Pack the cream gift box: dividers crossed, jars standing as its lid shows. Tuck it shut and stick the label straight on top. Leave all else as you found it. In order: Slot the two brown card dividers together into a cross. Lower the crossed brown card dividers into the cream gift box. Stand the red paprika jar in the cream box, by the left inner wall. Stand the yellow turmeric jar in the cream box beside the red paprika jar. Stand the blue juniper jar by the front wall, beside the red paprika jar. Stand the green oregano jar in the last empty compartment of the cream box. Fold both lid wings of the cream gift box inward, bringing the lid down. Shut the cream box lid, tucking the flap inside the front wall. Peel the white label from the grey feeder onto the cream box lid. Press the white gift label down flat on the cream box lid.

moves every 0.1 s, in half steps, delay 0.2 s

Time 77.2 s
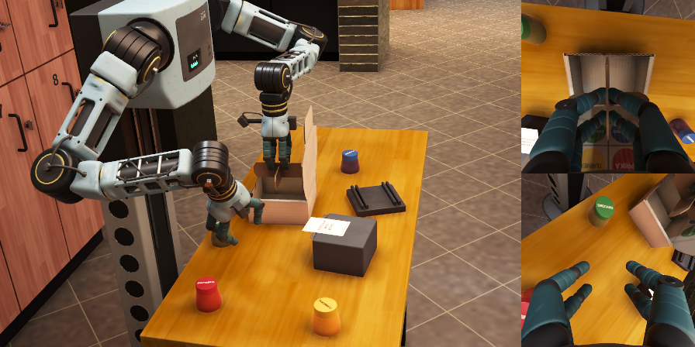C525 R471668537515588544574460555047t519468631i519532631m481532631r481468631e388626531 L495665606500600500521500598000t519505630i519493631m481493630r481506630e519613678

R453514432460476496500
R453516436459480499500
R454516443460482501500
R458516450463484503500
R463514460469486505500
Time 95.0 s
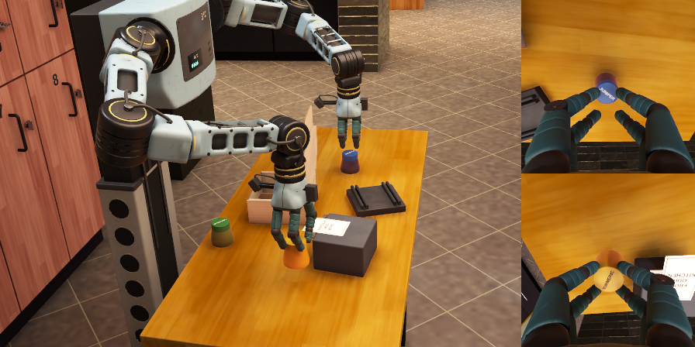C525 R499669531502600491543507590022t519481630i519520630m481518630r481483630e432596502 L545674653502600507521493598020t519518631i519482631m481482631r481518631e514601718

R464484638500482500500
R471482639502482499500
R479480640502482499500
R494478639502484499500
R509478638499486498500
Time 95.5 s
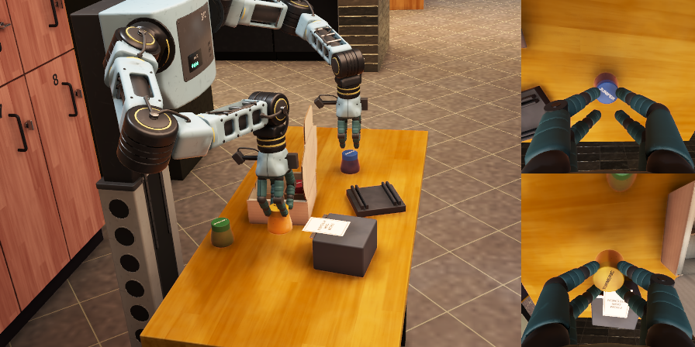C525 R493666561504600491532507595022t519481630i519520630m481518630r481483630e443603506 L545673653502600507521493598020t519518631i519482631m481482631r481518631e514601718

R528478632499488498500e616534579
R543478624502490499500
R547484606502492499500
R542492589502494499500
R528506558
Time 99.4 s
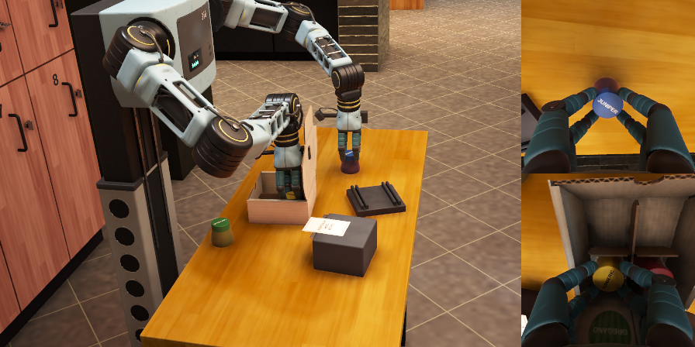C525 R503682596506599492521507597030t519477630i519523631m481522630r481478630e469619531 L545683653502600507521493598025t519520630i519479630m481481631r481519631e513604716

R496466500 Lr500487495
R485450497t500499500m500502500r500498500 Lm500513495
R470444495499500498500t500499501m500502501r500497501
R437452492497500495500t500498501m500502501 L497488499
R404468489496500493500i500501501m500502501e478496471 L497480499
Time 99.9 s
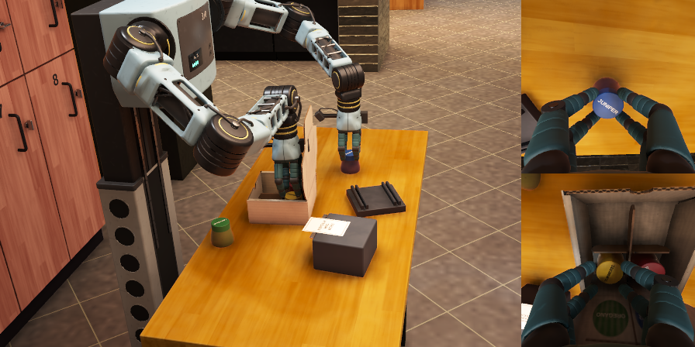C525 R501674596506599492521507597032t519476630i519525631m481524630r481477630e469617530 L545683653502600507521493598023t519519630i519480630m481482630r481518630e513604716

R382486483496500493500 L497470499
R380496473497500495500m500501500r500499500 L496468497
R408500445497502499500 L499464498i500515495m500514495r500487495
R449500416498506505500 L499466498t500489496i500518493m500516493r500484494
R501498398499508512500 L497470499t500487495i500520492m500519492r500482493
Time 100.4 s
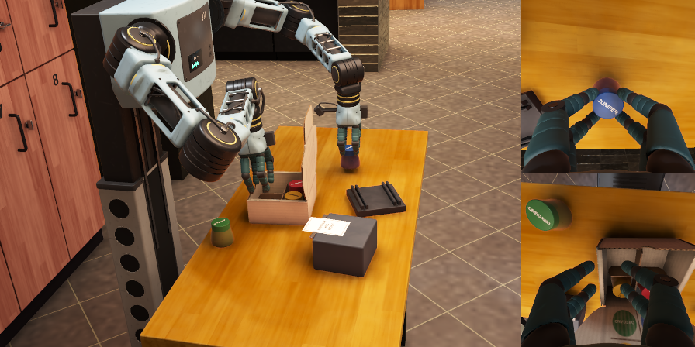C525 R480670591511599490521508597035t519474631i519526631m481526631r481475631e461617522 L545678653502600507521493598023t519519630i519480630m481482630r481518630e514603717

R541496393500508513500 L497474499i500521491m500520491r500481492
R563494397501508515500 L500480500
R566492402503508514500 L498486501
R556488414503506510500 L498492501
R542486426503506505500 Le504492498
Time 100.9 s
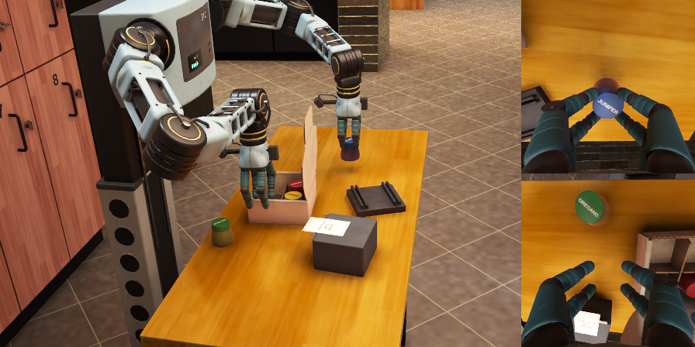C525 R488670567500600491526509596035t519474631i519526631m481526631r481474631e448606509 L545673653502600507521493598022t519519630i519480630m481482630r481518630e514601718

R527488443504504503500
R515490460504502500500
R507494478
R502496490
hold
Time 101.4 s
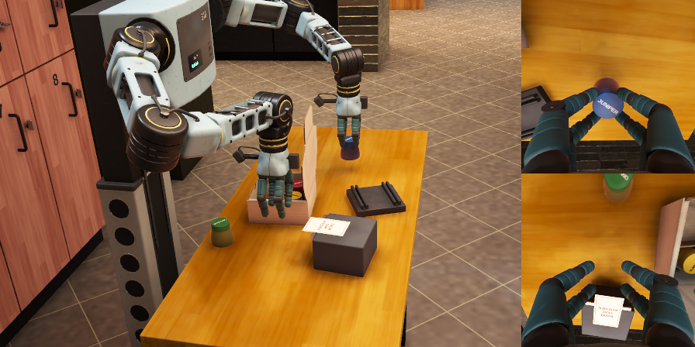C525 R493668557498600494528507596035t519474631i519526631m481526631r481474631e443601505 L545672653502600507521493598022t519519630i519480630m481482630r481518630e514600718

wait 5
R496500502
hold
hold
R498500501
hold
hold
B496499501
B486494504
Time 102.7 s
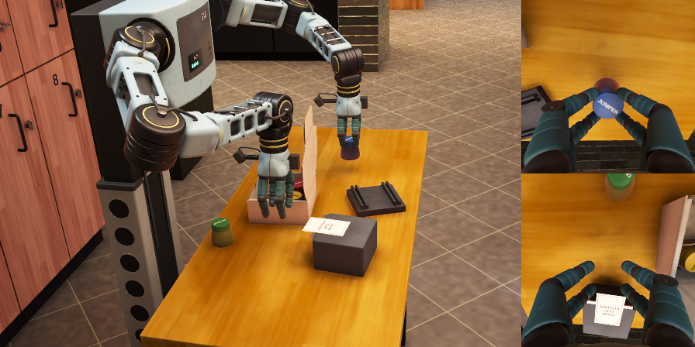C525 R493668557498600494528507596035t519474631i519526631m481526631r481474631e443601505 L545672653502600507521493598022t519519630i519480630m481482630r481518630e514600718

B473488508
B460483511
Lt499487495i501521491m501519492r501481492 B451480513
B448479514
B450479514
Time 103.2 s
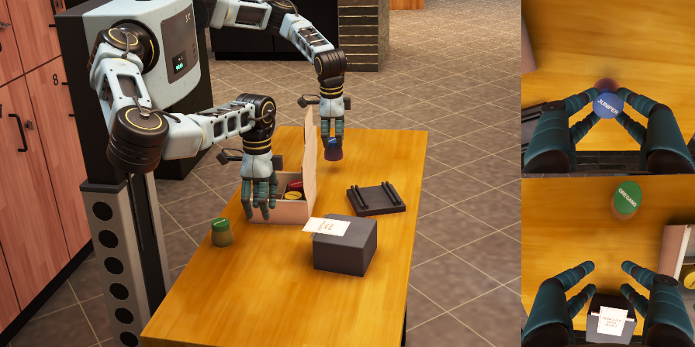C525 R478668558499600493525507597035t519474631i519526631m481526631r481474631e428601504 L526672655502600507518493598022t519519630i519480630m481482630r481518630e493600719

B456481513
B466486510
B479492506
hold
hold
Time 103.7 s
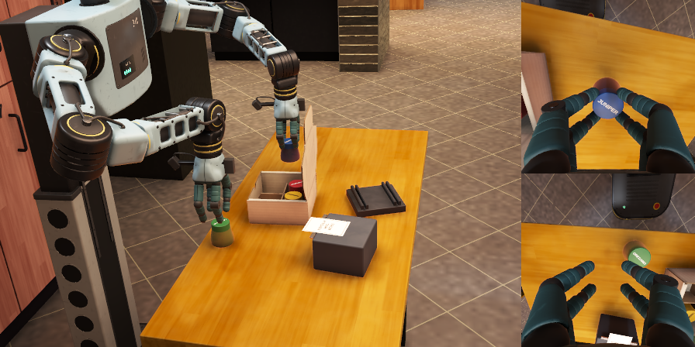C525 R457668557499600494521506598035t519474631i519526631m481526631r481474631e412601502 L502672656502600507514493599022t519519630i519480630m481482630r481518630e467600719

hold
hold
hold
hold
R496498500
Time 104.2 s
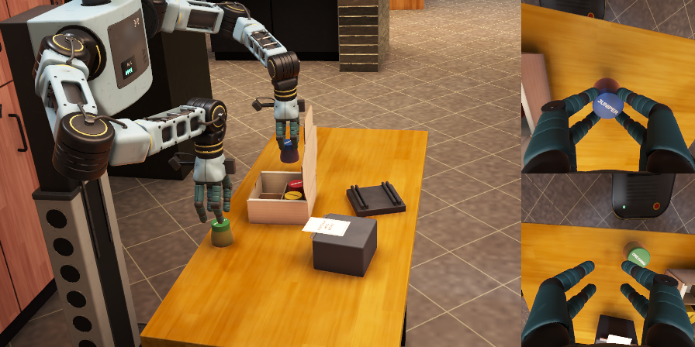C525 R458668558499600493521507598035t519474631i519526631m481526631r481474631e412601502 L503673657501600507514493599022t519519630i519481630m481482630r481518630e467600719

hold
hold
hold
hold
hold
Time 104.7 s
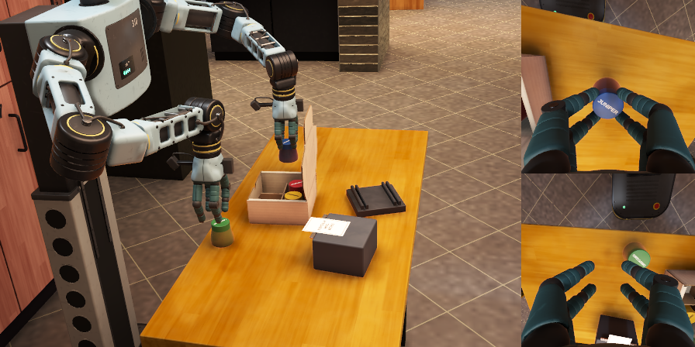C525 R458668557499600493521507598035t519474631i519526631m481526631r481474631e412601502 L503673657501600507514493599022t519519630i519480630m481482630r481518630e467600719

R500508521t500493500i500506500m500506500r500494500 L491490482500502500500
R502516542 L486482460
R505526561 L477470431500504500500
R505528565r500497500 L472462408500506500500i501521491m501519492r501481492
R503524557 L466458392500506500500i501521491m501519492r501481492
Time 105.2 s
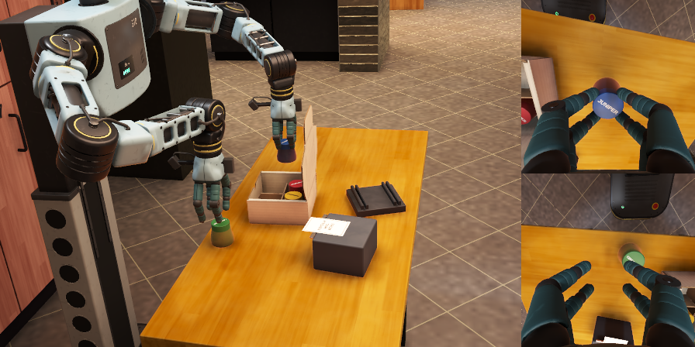C525 R459671565499600493521507598046t519468631i519531631m481531631r481469631e416604505 L500669649502600507515493599022t519519630i519481630m481482630r481518630e469601716

R500516543 L463456386500506500500i501521491m501519492r501481492
R499508523 L462462384500506500500i501521491m501519492r501481492
L464468388498506501500i501521491m501519492r501481492e533498404
R497500504 L468480400i501521491m501519492r501481492
R498500501500500500500 L474492416498504501500i501521491m501519492r501481492
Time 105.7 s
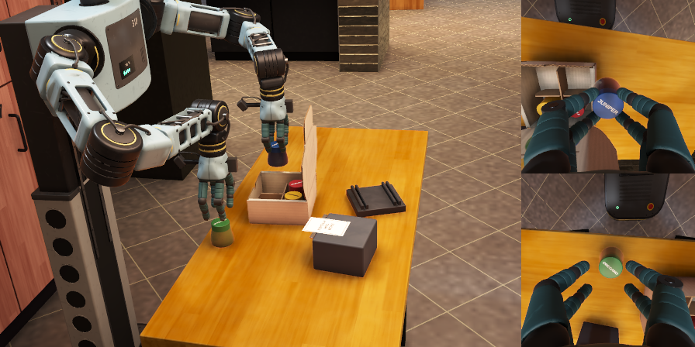C525 R459674571499600493521507597047t519468631i519531631m481531631r481468631e422609510 L493662625501600507520493598022t519519630i519481630m481482630r481518630e477602698

L482508448i501521491m501519492r501481492
L490516476i501521491m501519492r501481492
L495516494i501521491m501519492r501481492
Li501521491m501519492r501481492
Li501521491m501519492r501481492
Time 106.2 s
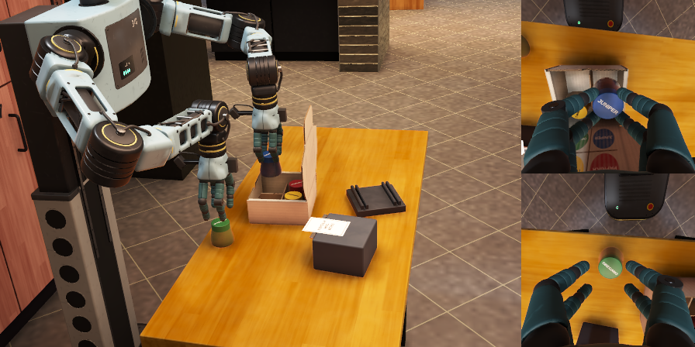C525 R459674571499600493521507597047t519468631i519531631m481531631r481468631e422609510 L490663616501600507521493597022t519519630i519480630m481482630r481518630e479603688

Li501521491m501519492r501481492
Li501521491m501519492r501481492
Li501521491m502519492r502481492
Lt499488496i501521491m502519492r502481492
Li502521491m502519492r502481492
L500498504i502521491m502519492r502481492
Li502521491m502519492r502481492
Li502521491m502519492r502481492
Li502521491m502519492r502481492
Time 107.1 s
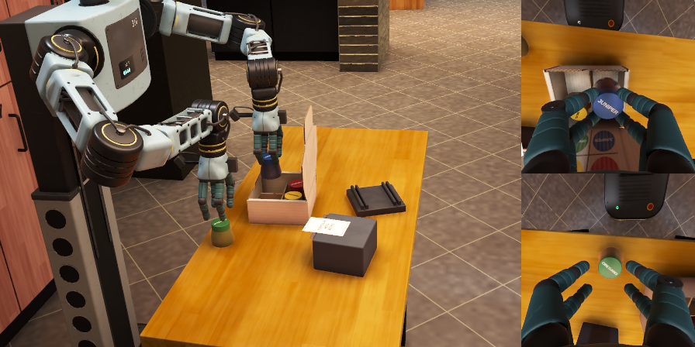C525 R459674571499600493521507597047t519468631i519531631m481531631r481468631e422609510 L490664616501600507521493598022t519519630i519481630m481482630r481518630e479603688

Li502521491m502519492r502481492
Li502521491m502519492r502481492
Li502521491m502519492r502481492
R498502501t500501500r500501500 L498506501i502521491m502519492r502481492
R498508501 L496522502i502521491m502519492r502481492
R498516501 L496540500i502521491m502519492r502481492
R499522503 L496552502i502521491m502519492r502481492
R499526503 L498554501i502521491m502519492r502481492
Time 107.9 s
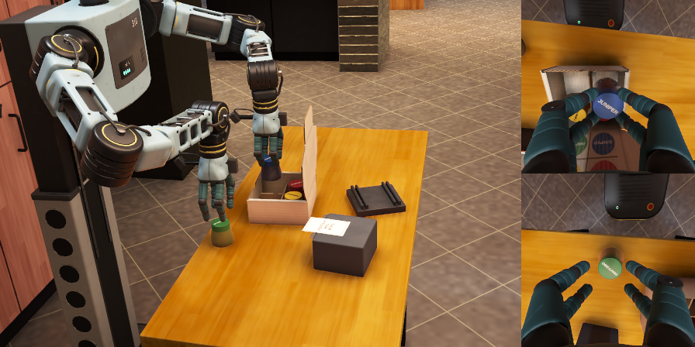C525 R459675571499600493521507598047t519468631i519531631m481531631r481469631e422609510 L490667616501600507521493598022t519519630i519481630m481482630r481518630e478605688

R498526501 L500550500i502521491m502519492r502481492
R498524501 L499544498i502521491m502519492r502481492
R498520501 L498538496i502521491m502519492r502481492
R498516501 L498532496i502521491m502519492r502481492
R496512502 L499526498i502521491m502519492r502481492
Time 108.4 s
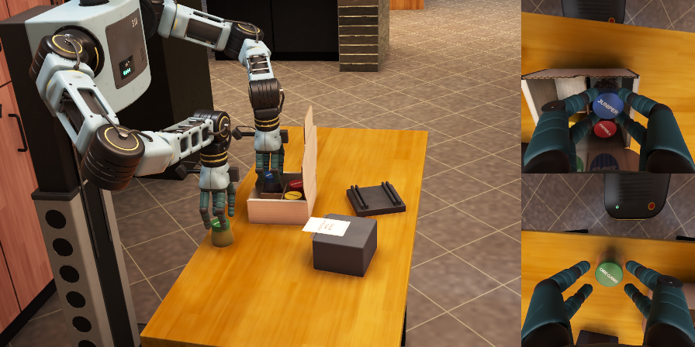C525 R460681571499600493521507597047t519468631i519531631m481531631r481469631e422611511 L490678616501600507521493597022t519519630i519481630m481482630r481518630e477609686

R496508502 L499518498i502521491m502519492r502481492
Li502521490m502519492r502481492
Li502521490m502519492r502481492
Li502521491m502519492r502481492
Li502521491m502518492r502481492
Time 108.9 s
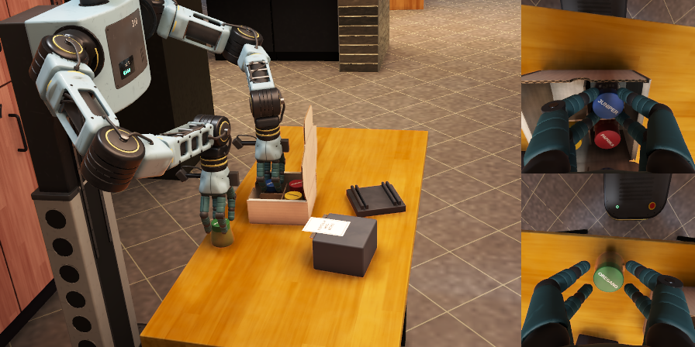C525 R459682572499600493521507597047t519468631i519531631m481531631r481469631e421612511 L491682615501600507521493598022t519519630i519481630m481482630r481518630e476611685

Li502521491m502518492r502481492
Rt500506500i500494500m500494500r500506500 L499500503t500490497i501516494m501514495r501486495
R500500500t500512500i500488500m500488500r500512500 L499498503t500497499i500506498m500505498r500495498
R500502500t500512500i500488500m500488500r500512500 L498496501t500501500i500499500m500499500r500501500
Rt500503500i500497500m500498500r500502500 Lt500503500i500497500m500497500r500503500
Rt500505499i500491498m500492498r500508498 Lt500504500i500497500m500496500r500504500
Rt500510496i500483494m500484494r500516494
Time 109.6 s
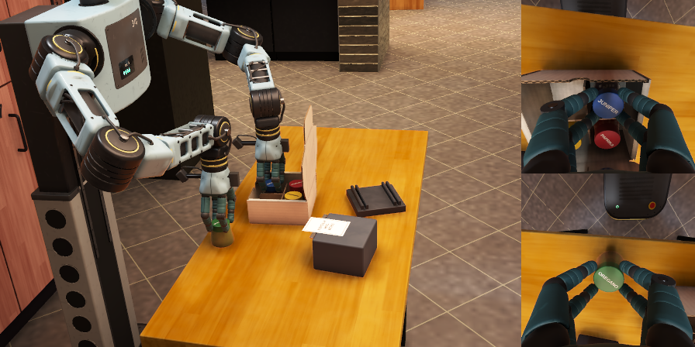C525 R460683571499600493521507597026t519479631i519522632m481522631r481479631e421612511 L491682615501600507521493598026t519521630i519478630m481480630r481520630e476611685

Rt500517494i500474489m500474490r500525490 L498494501i500498500
Rm500477490 L498480501i500500499
Rt499509497i500484494m500486495r500516494 L500462504t500501500i500499500m500498500r500502500
L502446517499494503500i500499501m500497501r500503501
R496496502m500486495 L506440533499486507500t500502501i500498502
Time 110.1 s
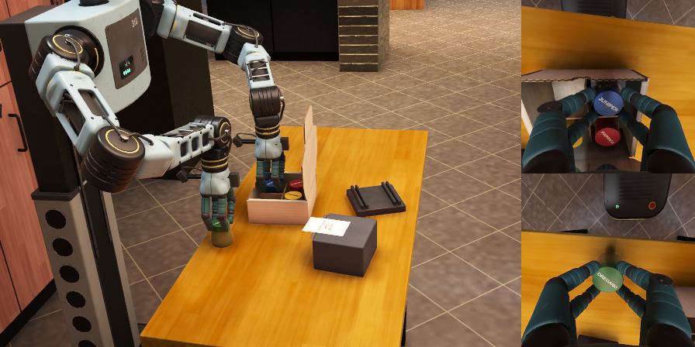C525 R460683571499600493521507597020t519482630i519518630m481518630r481481630e421612511 L491679615501600506521493597031t519524630i519477630m481477630r481523630e476610685

R496486502 L514448556498474514500i500498501
R499472503 L519462576498466522500e495480564
R499462503 L522478585497460524500m500499500r500501500
R503454505 L523486587497458524500
R512452514497500499500t500511496i500482493m500483493r500518493 L524490580497458524500
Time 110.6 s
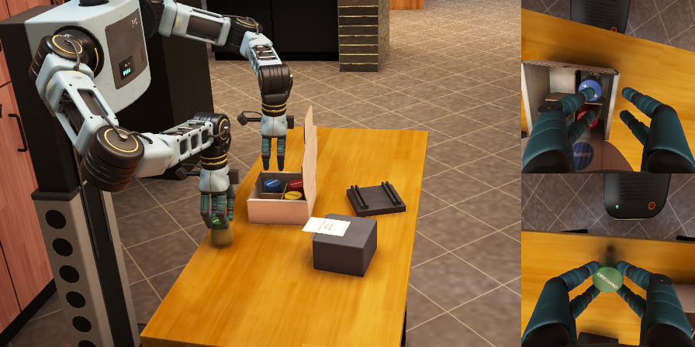C525 R459679571499600493521507598021t519482630i519519631m481519630r481481630e421611511 L494669627490599504503496600036t519526631i519474631m481475631r481525631e476606697

R525450523496498500500t500512496i500480492m500481492r500520492 L527490569496458522500
R542454537493498499500t500514495i500478490m500478491r500522490 L529488559496458522500
R553460545493498499500 L529488550496458522500
R557460549495498498500t499513495e566490553 L531484542495456521500
R554456551497496499500 L532482535495456521500
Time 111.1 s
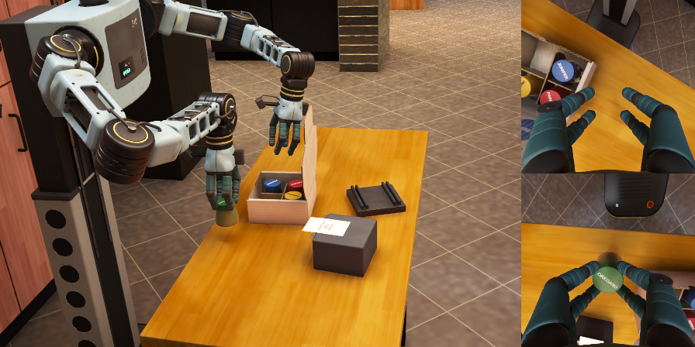C525 R467669578499599490520510597020t519482630i519518630m481518630r481482630e429609516 L500667642471596494469497595036t519526631i519474631m481474631r481526631e472605707

R551458554501496497500 L532480526494456519500
R550462557504498498500 L533478521494456519500
R549472560504502498500 L533478516494456519500
R549480560504504500500 L533478512492458520500
R544488554504504500500 L534478509492458520500
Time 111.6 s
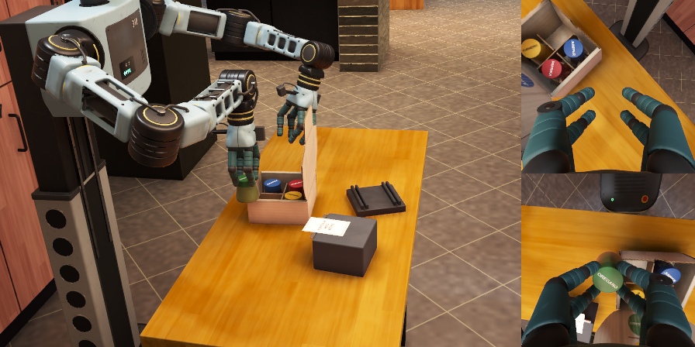C525 R478662589500599490519510598020t519482630i519518630m481518630r481482630e441607527 L507663647462590480443495582036t519526631i519474631m481474631r481526631e471604710

R538494548504502500500 L534476505491456518500e505496493
R528504535504502500500 L535474502491456518500e507492492
R517512525 L535472498491456518500
R507516512 L535472489490458519500
R502514504 L534470480488460520500
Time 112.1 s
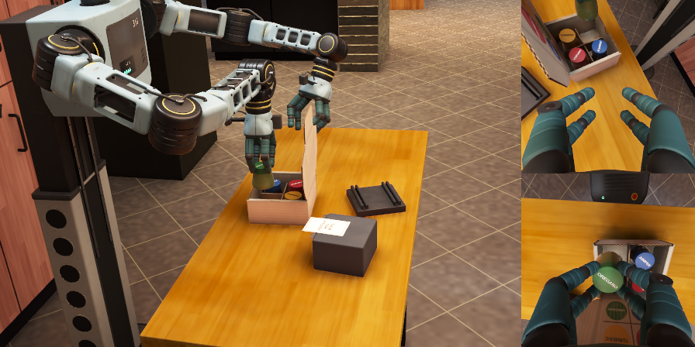C525 R486662599498600492521508597020t519482630i519518630m481518630r481482630e447607537 L516657647459582460419488558036t519526631i519474631m481474631r481526631e472603709

R499510498 L531470473487466518500
L526474468488472515500
R497500499 L519478472490478512500
L512486480495484507500
L505490488
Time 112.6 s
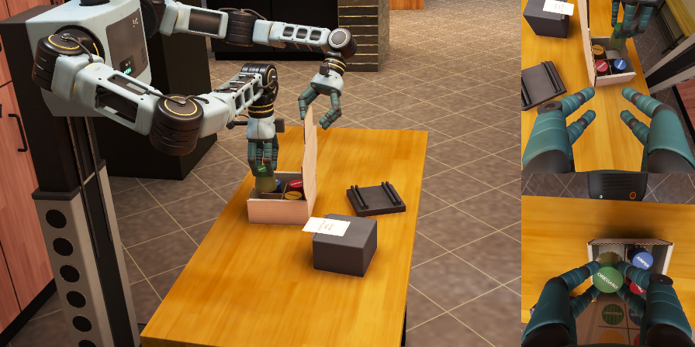C525 R487664599499600493521507597020t519482630i519518630m481518630r481482630e447608538 L522652642460573445410482540036t519526631i519474631m481474631r481526631e474604704

hold
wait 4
L496498497
R498498496 L495498496
hold
hold
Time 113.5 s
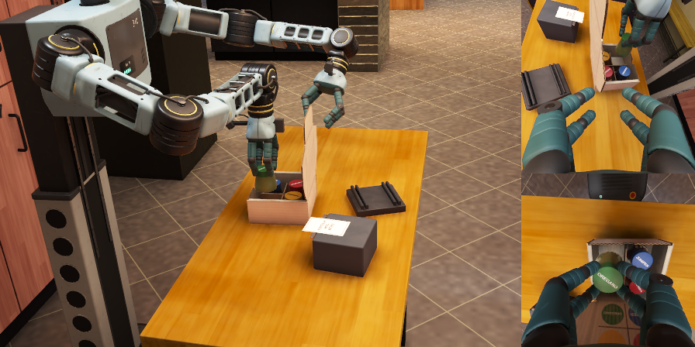C525 R487664599499600493521507597020t519482630i519518630m481518630r481482630e447608538 L523651640461572443409481537036t519526631i519474631m481474631r481526631e474604703

hold
hold
R497514499
R497532499
R497548499
R497554499
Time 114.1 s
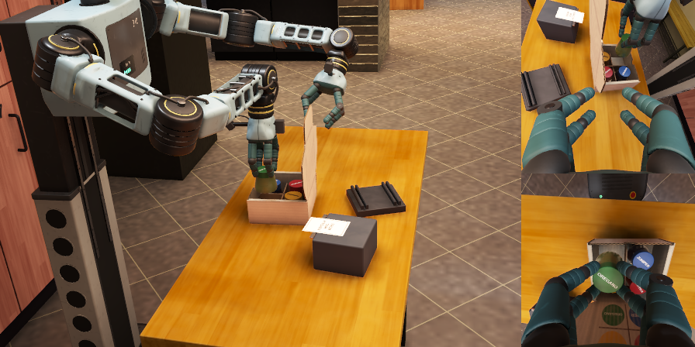C525 R487666599499600493521507597020t519482630i519518630m481518630r481482630e447609538 L523651640461572443409481537036t519526631i519474631m481474631r481526631e474604703

R498552501
R498546501
R499540503
R501534502
R501528502
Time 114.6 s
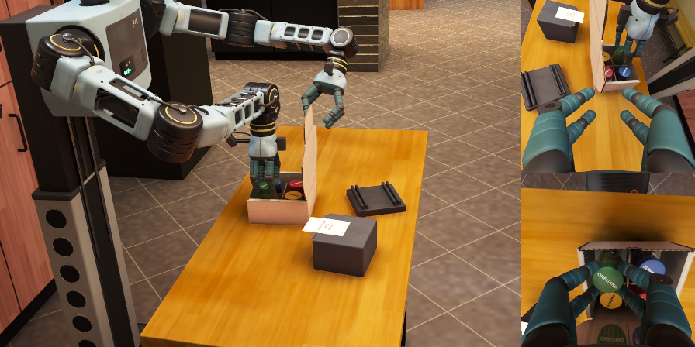C525 R487677599498600493521508597020t519482630i519518630m481518630r481482630e445613540 L523651640461572443409481537036t519526631i519474631m481474631r481526631e474604703

R498524501
hold
hold
R499500498
hold
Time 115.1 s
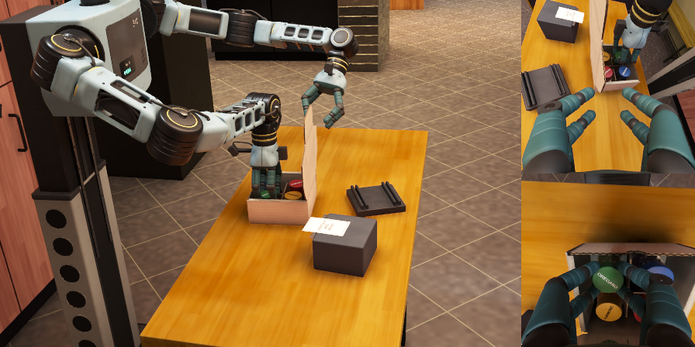C525 R488682600499600493521507597020t519482630i519518630m481518630r481482630e445615541 L523651640461572443409481537036t519526631i519474631m481474631r481526631e474604703

hold
R497498499
Rt500506498i500488496m500489496r500512496 L498494505t500498500i500502500m500503500r500497500
R497496499t500501500i500501500m500501500r500501500 L500488518t500493498i500510497m500511497r500489497
Rt500498500i500502500m500502500r500498500 L501488520t500498499i500503499m500503499r500497499
Rt500496500i500504500m500504500r500496500 L498496505t500492498i500511497m500511497r500489497
R497496499t500496500i500503500m500503500r500496500 L494504489t500499501i500499501m500499501r500501501
Rt500497500 L492508481t500496500i500506499m500507499r500494499
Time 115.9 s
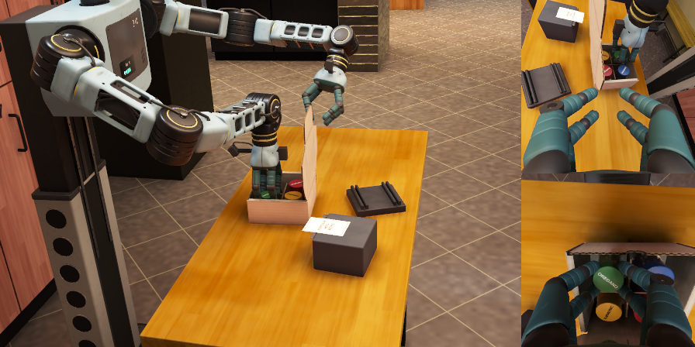C525 R488682600499600493521507597024t519480630i519521631m481521631r481480630e445615541 L524650643461572443409481537026t519522630i519480630m481480630r481520630e474603704

R497488499t500498500r500498500 L493506483t500502501i500496502m500497502r500503502
R497474499i500502500m500501500 L494502489m500497501r500503501
R497454495503504501500t499498500i500502500m500502500r500498500
R498436488504508503500i500502500 L496498497i500498501
R498428474507516505500
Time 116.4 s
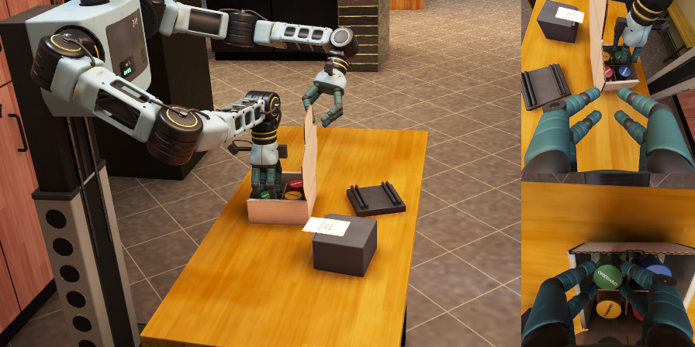C525 R488679600499600493521507597031t519476630i519524631m481524631r481476631e445614541 L523651640461572443409481537024t519520631i519480631m481481631r481519631e474604703

R498428458510526511500t500499500i500501500m500501500r500499500e494472458
R498432445514536513500t500499500
R497438438515540515500t500499500
R497446438516542517500t500499500
R498452440516540517500t500500501
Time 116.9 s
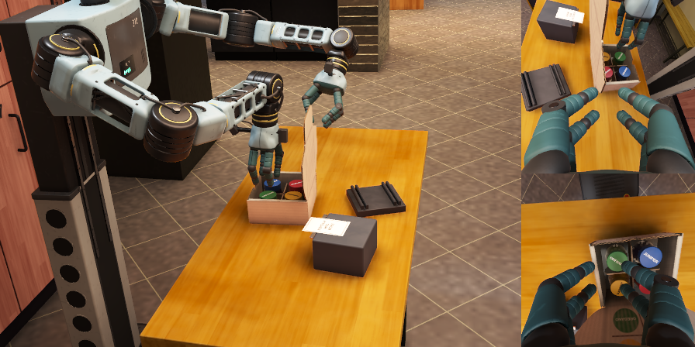C525 R487664593493600501537502593035t518475630i519526631m481525631r481475631e443609531 L523651640461572443409481537026t519521631i519479631m481480631r481520631e474604703

R501456441515540515500
R503460444516540514500
R505466445515542515500
R507470449515542515500
R510474450515540515500
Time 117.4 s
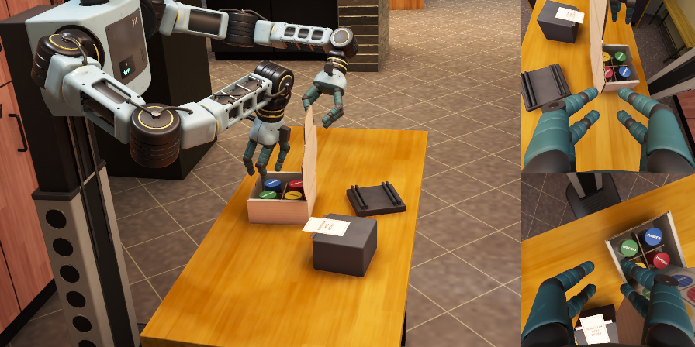C525 R488654581484597516564497577035t518474631i519526631m481525631r481475631e437607522 L523651640461572443409481537026t519521631i519479631m481480631r481520631e474604703

R513478452515540515500
R515484456515542515500
R520488460515542515500
R521492462515542515500
R522494464515540515500
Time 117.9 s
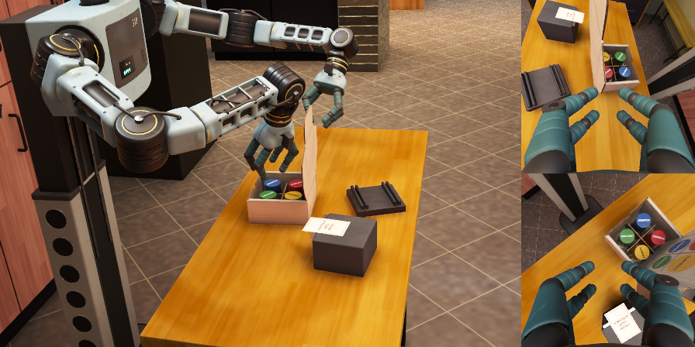C525 R491649571481593533584499554035t518474631i519526631m481525631r481475631e433607517 L523651640461572443409481537026t519521631i519479631m481480631r481520631e474604703

R524494467515540515500
R526496468515540515500
R527496470516540514500
R529498473517540516500
R529500478520538517500
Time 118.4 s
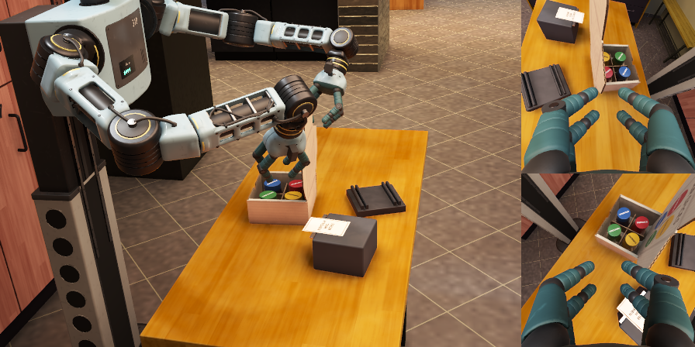C525 R496648563483586549596505526035t518474631i519526631m481525631r481475631e432607516 L523651640461572443409481537026t519521631i519479631m481480631r481520631e474604703

R531502482521534518500
R531506490520530517500
R528510501518526513500 L498498501498500501500
R521512514512518510500
R514512522507510505500
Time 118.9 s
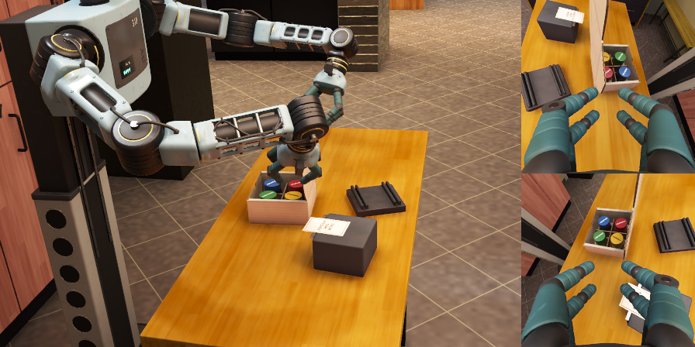C525 R504648560487575565599516502035t518474631i519526631m481525631r481475631e434608519 L523651640461572443409481537026t519521631i519479631m481480631r481520631e474604703

R507508521
R501506515 L496500500
hold
hold
R497498499
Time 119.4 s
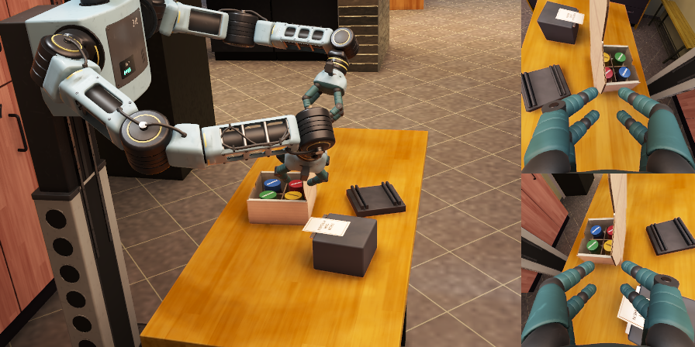C525 R506651563488572569598519496035t518474631i519526631m481525631r481475631e436610522 L523651640461571442409481537026t519521631i519479631m481480631r481520631e474604703

hold
R498500501t500505500i500495500m500496500r500504500 L497500499t500496500i500504500m500503500r500497500
R500506513 L493506488t500497499i500507498m500506499r500495499
R503514528t500505499 L491514473t500497500i500504500m500503500r500497500
R504520538t500505500i500495500m500496501r500504501e514502518 L489518463t500496499i500508498m500507498r500493498
R506520542i500495500m500496500r500504500 L489520458t500499501i500500501m500500501r500500501
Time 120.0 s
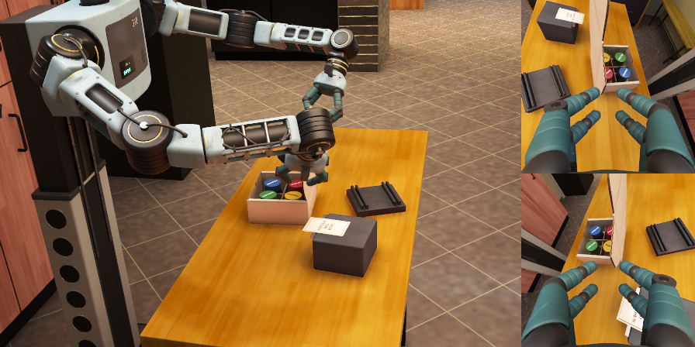C525 R507652566488572569598519497025t518479631i519521631m481522631r481478631e436610523 L522653637461572442409481537018t519518630i519484630m481483630r481517630e475605702

R505518536m500496500r500504500 L489518463t500496499i500508498m500508498r500493498
R503512528t500503499i500496499m500495499r500504499 L490514472t500501501i500497501m500498501r500502501
R500508518t500508497i500489496m500489496r500511496 Lr500502501
Rt500501500i500500501m500499500r500501500 L495502494
R497500504t500498501i500502501r500499501 Lm500497501
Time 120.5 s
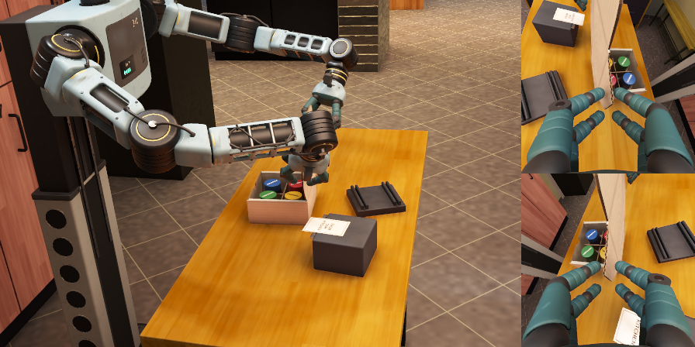C525 R508656572488572569598519497014t518485630i519515630m481516630r481484630e438611526 L521656631461572442409480537014t519516631i519486630m481486630r481515630e475607699

hold
L497498499
hold
Rt500505500i500495500m500496500r500504500 Lt500495500i500505500m500505500r500495500
R496500502i500495500 L497500499
Rt500505500r500505500 Lt500495500i500505500m500505500r500495500
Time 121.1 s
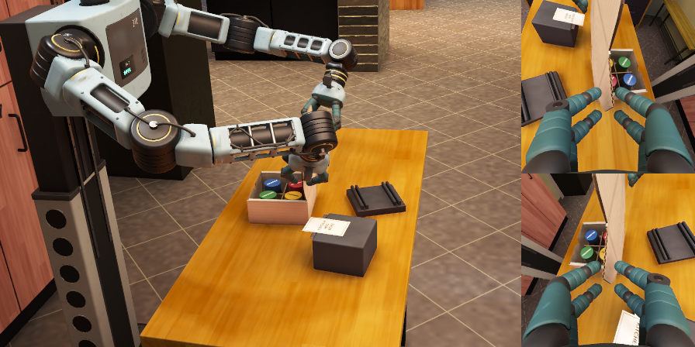C525 R509656573488572569598519496013t518485631i519515631m481515631r481485631e438611526 L521656631461572442409481537014t519515631i519485631m481485631r481515631e475607698

Rt500505500i500495500m500496500r500504500 Lt500495500i500505500m500505500r500495500
Rt500505500i500495500m500496500r500504500 Lt500495500i500505500m500505500r500495500
Rt500505500r500504500 L496498500t500495500i500505500m500505500r500495500
Rt500505500i500495500m500496500r500504500 Lt500495500i500505500m500505500r500495500
Rt500501500i500500499m500496501r500504501 Lt500497499i500504499m500504499r500497499
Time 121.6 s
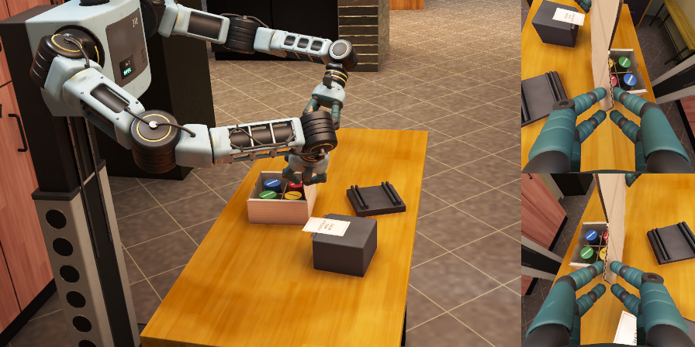C525 R508656573488572569598519496001t518492631i519509631m481510631r481490631e438611526 L521656631461572442409481537001t519508631i519491631m481491631r481508631e475607698

R496500500500504500500t500500499i500500499m500496500r500504500 L496498500500496500500t500492495i500513493m500512494r500489494
R491498500500512500500i500500499m500496500r500504500 L491498500500488500500t500487492i500521487m500519488r500481488
R486500503500524500500t500508497i500489496m500493496r500508496 L486500503500476500500t500485492i500524486m500522487r500479487
R480500504500534500500t500514494i500481491m500484491r500516490 L480498504500466500500e472504562
R474500507500542500500t500518491i500475486m500478486r500522485 L475498504500458500500i500522488e465502570
